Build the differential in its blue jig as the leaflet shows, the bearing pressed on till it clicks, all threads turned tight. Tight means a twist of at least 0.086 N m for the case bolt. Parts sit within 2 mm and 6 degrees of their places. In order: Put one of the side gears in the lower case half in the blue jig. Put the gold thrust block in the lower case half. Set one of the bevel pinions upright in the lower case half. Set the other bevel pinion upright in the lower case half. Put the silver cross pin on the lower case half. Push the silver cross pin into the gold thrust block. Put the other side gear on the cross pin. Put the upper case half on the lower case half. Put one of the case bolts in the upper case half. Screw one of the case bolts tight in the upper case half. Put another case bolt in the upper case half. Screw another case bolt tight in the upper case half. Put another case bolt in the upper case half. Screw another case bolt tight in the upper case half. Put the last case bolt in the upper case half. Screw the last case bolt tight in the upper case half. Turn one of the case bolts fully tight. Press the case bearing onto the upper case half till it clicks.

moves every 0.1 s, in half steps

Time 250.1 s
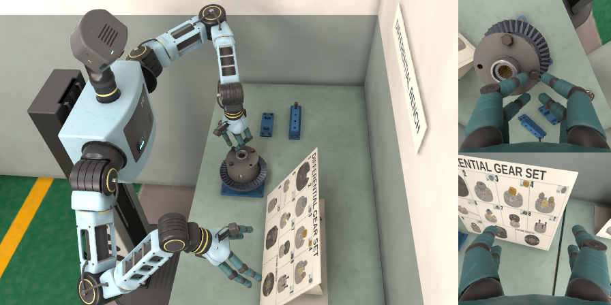C549 R494740374571570509513500401112t518434631i519565631m481565632r481434631e399753363 L486769496500600500421500562018t518517631i519483631m481485630r481515630e471697569

L475500509500342500500e493498509
L474500503500340500500e497498504
L473500497500340500500e500498502
L475500493500340498500e504500497
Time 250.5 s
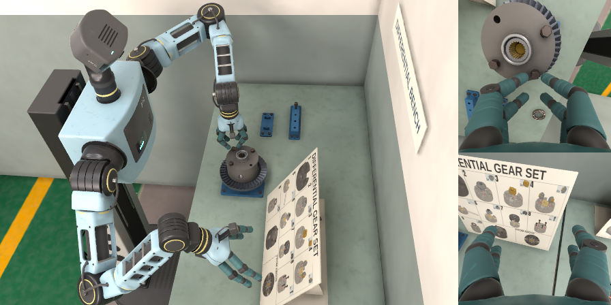C549 R494740374571570509513500401112t518434631i519565631m481565632r481434631e399753363 L482769497500600500402500480018t518517631i519483631m481483631r481517631e470697570

L476500489498340498500e505498493
L480500485498340498500e508496487
L483500480498340500500e512496482
L489498477498340500500e513496480
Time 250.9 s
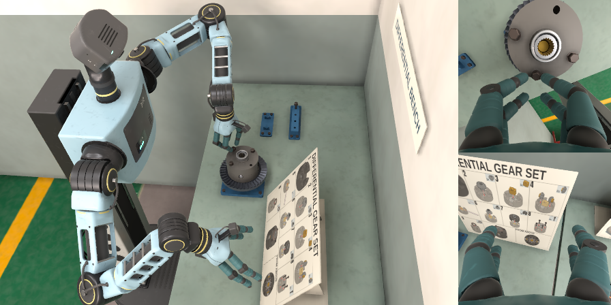C549 R493740374571570509513500401112t518434631i519565631m481565632r481434631e399753363 L479769494501600500452500412018t518517631i519483631m481483631r481517631e471696568

L495498476498340500500e515498476
L499500476500338500500e517498474
L505500477500338500500e516498472
L509500479500342500500t500495500i500505500m500504500r500496500e515498474
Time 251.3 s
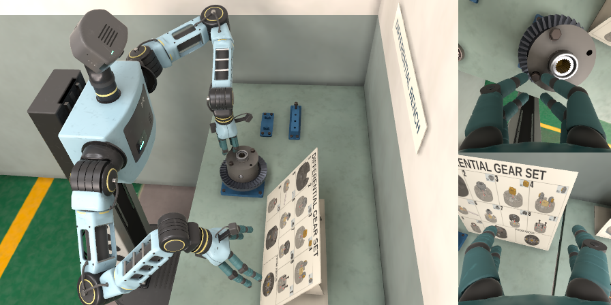C549 R494740374571570509513500401112t518434631i519565631m481565632r481434631e399753363 L479769490500600500537500407018t518517631i519483631m481483631r481517631e474696564

L512504484498356500500e510502483
L513508488498376498500i500505500e508502485
L507510495500416498500t501500500i500504500m500504500r500496500
L502510498500458500500t500501500i500501500m500504501r500496501
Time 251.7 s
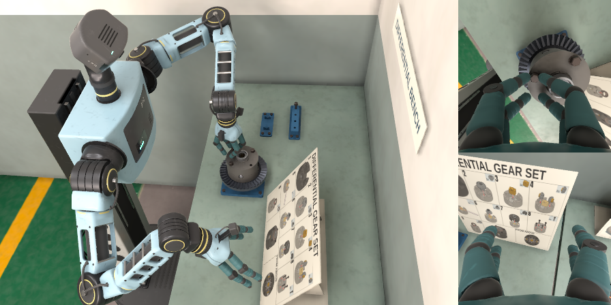C549 R494740374571570509513500401112t518434631i519565631m481565632r481434631e399753363 L481770488501600500588500453011t518513631i519486632m481487631r481514631e475696562

L496508503500514500500t500497499i500505498m500503499r500497499
L491504507500560500500t500492497i500510496m500507497r500493497
L485502512500602500500t500490496i500513494m500509495r500491495
L484500518500630500500t500492497i500511495m500506497r500494497
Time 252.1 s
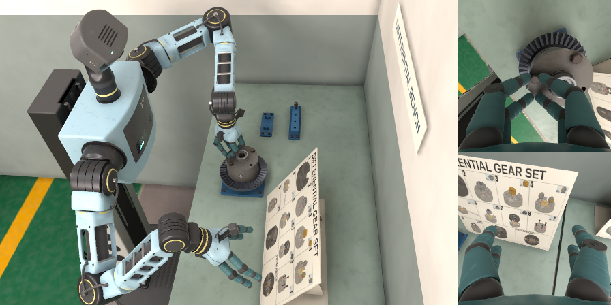C549 R494740374571570509513500401112t518434631i519565631m481565632r481434631e399753363 L480771488501600500577500437009t519512631i519487631m481493629r481507629e475696562

L485500522500646500500i500513495m500505498r500495498e489500520
L487500526500652500500t500491496i500514494m500505497r500494497e487500520
L494500527500656500500m500506497e485496522
L498500529502656500500
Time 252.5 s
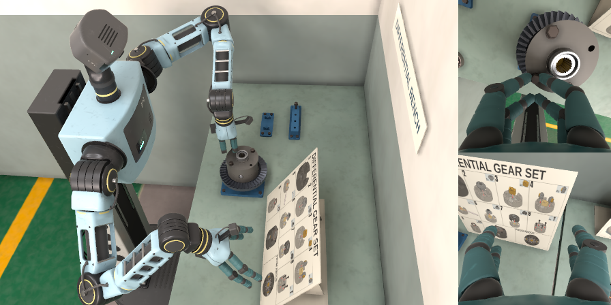C549 R494740374571570509513500401112t518434631i519565631m481565632r481434631e399753363 L478771492501600500508500400008t519513630i519488631m481494628r481506628e473696566

L504500528502658500500
L507500525502658500500
L513500522502658502500
L517500520502656502500e493502511
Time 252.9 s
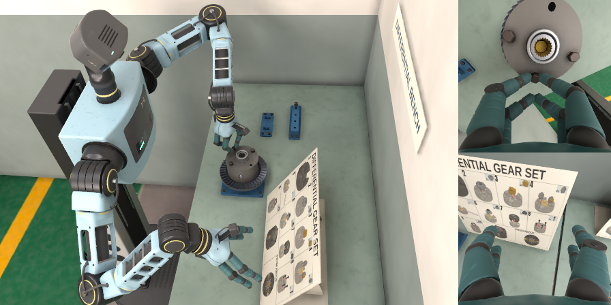C549 R494740373571570509513500401112t518434631i519565631m481565632r481434631e399753363 L480771495501600500429501429008t519513630i519488631m481494628r481506628e471697569

L520500515502656500500e495498509
L522500511500656500500e498496500
L523500507500658500500e501500496
L522500501500658500500e505498491
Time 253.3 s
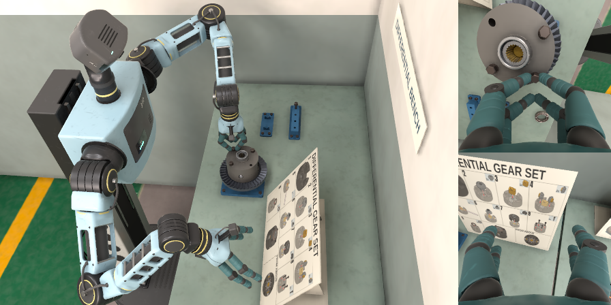C549 R493740373571570509513500401112t518434631i519565631m481565632r481434631e399753363 L483771496501600500400501507008t519513630i519488631m481494628r481506628e470697570

L522500497502658500500
L519500491502654500500
L515500490502640500500
L511500490500620500500t499493498i501511496m500504498r500496498
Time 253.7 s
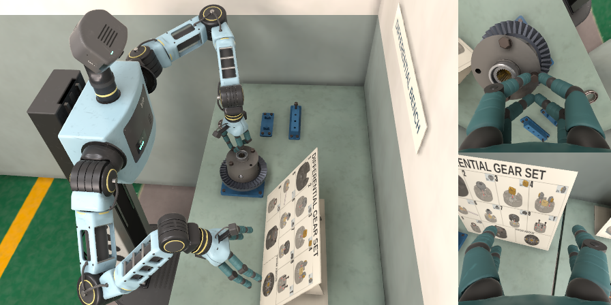C549 R493740373571570509513500401112t518434631i519565631m481565632r481434631e399753363 L486771495500600500438500578008t519512630i519488631m481494628r481506628e472697568

L507496493500582500500t500498499i500504498m500501499r500499499
L504494497500546500500t500502500i500499500m500499500r500501500
L502494502t500504500i500498500m500497500r500503500
Li500498499m500497500r500503500
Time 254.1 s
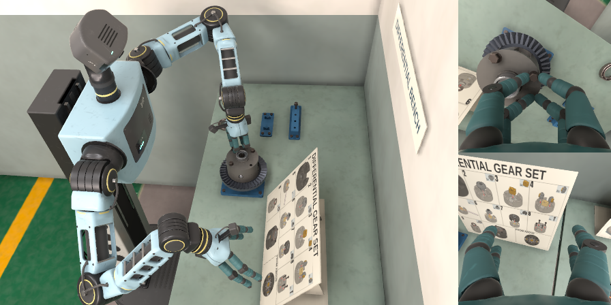C549 R494740374571570509513500401112t518434631i519565631m481565632r481434631e399753363 L487771494500600500469500595012t519513630i519485631m481492628r481508628e472697567

hold
hold
hold
L497494506500468500500
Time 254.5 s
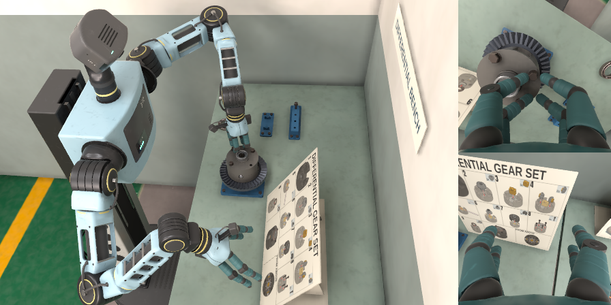C549 R494740374571570509513500401112t518434631i519565631m481565632r481434631e399753363 L487770494500600500470500595016t519516630i519484630m481490628r481510628e472697567

L493492511500434500500e493490509
L488492516500396500500i500499500m500497501r500503501e490488513
L482494517500370500500t500501501i500499501m500495502r500505502
L480496515500354500500m500494503r500506503
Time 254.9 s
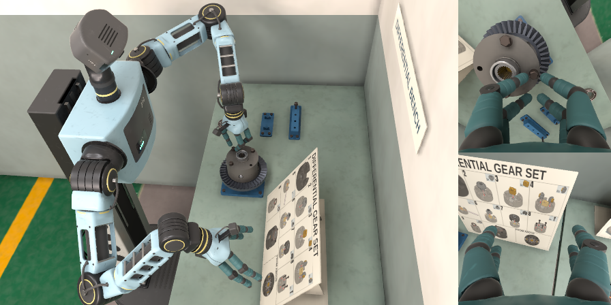C549 R494740374571570509513500401112t518434631i519565631m481565632r481434631e399753363 L486769496500600500424500565017t519516631i519483631m481487629r481513629e471696568

L477498511500346500500t500501501m500495502r500505502
L475500507500344498500t500501500
L474500503500342498500m500498501r500502501e497496504
L473500497498344498500e498494502
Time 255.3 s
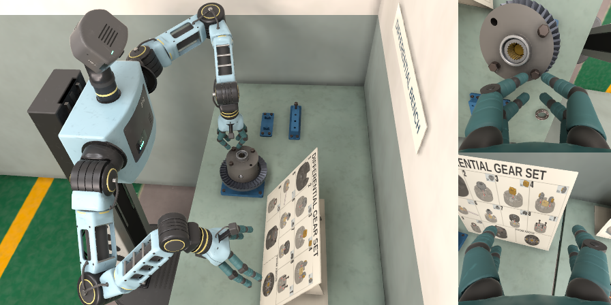C549 R494740374571570509513500401112t518434631i519565631m481565632r481434631e399753363 L482769497501600500401501486018t519517631i519483631m481484631r481517631e470696570

L475498493498342500500m500499500r500501500e503494492
L476500487498342500500m500499500e507494489
L482500484500342500500e512496482
L485500480500344500500e513496480
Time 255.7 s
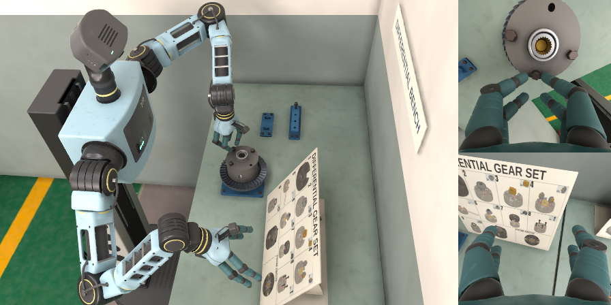C549 R494740374571570509513500401112t518434631i519565631m481565632r481434631e399753363 L479769495500600500446500416019t519517631i519483631m481483631r481517631e471695569

L491498479500344500500e513494480
L495498476498342500500
L499498478498342498500
L503500477500342498500
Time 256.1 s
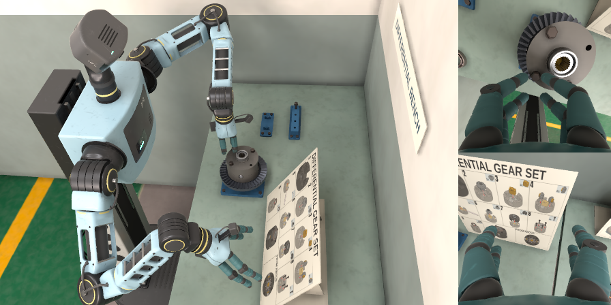C549 R494740374571570509513500401112t518434631i519565631m481565632r481434631e399753363 L478769491500600500528500404019t519517631i519483631m481482631r481517631e473695565

L510500481500346500500t500495500i500506500m500505500r500496500e513496476
L512504484500358500500e511496480
L513508488498378500500t500495500i500506500m500505500r500496500e508498485
L509510493498418498500t499500500i500504500m500505500r500496500
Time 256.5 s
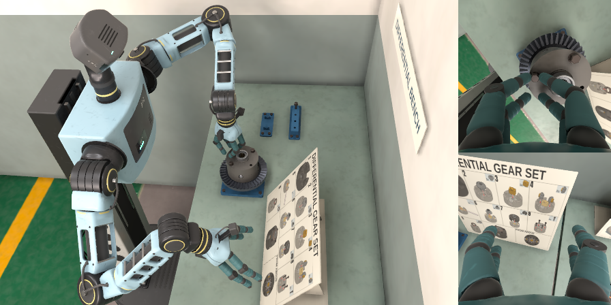C549 R494740374571570509513500401112t518434631i519565631m481565632r481434631e399753363 L481770488500600500586500449010t519514631i519487632m481487631r481514631e475694562

L504512497500460498500t500498499i500504498m500503499r500498499
L496508503500514500500t500494498i500510496m500507497r500493497
L489504506500560500500t500490496i500516493m500511494r500489495
L485502512500602500500t500491497i500514494
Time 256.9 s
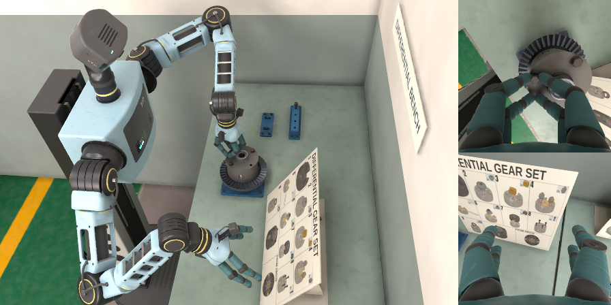C549 R494740374571570509513500401112t518434631i519565631m481565632r481434631e399753363 L480771488501600500582500443008t519513631i519488631m481494628r481507628e475695561

L484502516500630500500t500491496i500515493m500508496r500492496
L485502520500646500500e489502520
L487500524500654500500i500514494r500494497e487498520
L491500525502656502500
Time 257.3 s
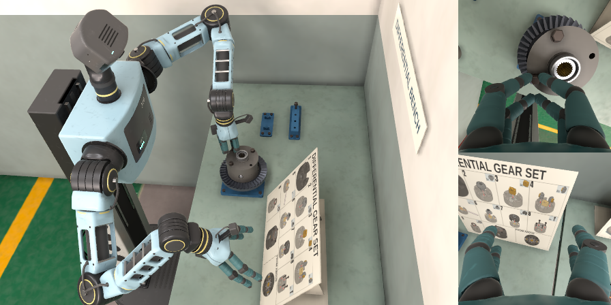C549 R494740374571570509513500401112t518434631i519565631m481565632r481434631e399753363 L479771491501600500518500402007t519513630i519489630m481494628r481506628e473695564

L496500527502658502500
L499500526502658500500
L505500526500658500500
L509500525500658500500e488504516
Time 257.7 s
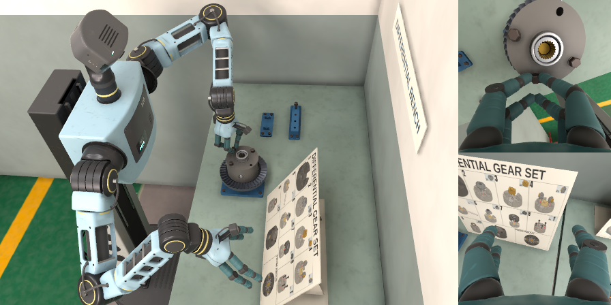C549 R494740373571570509513500401112t518434631i519565631m481565632r481434631e399753363 L480771494501600500438500422008t519513630i519489631m481494628r481507628e471696568

L513500522502658502500e492500513
L519500518502658500500e495498507
L520500513502656500500e498500502
L521500509502656500500e502500498
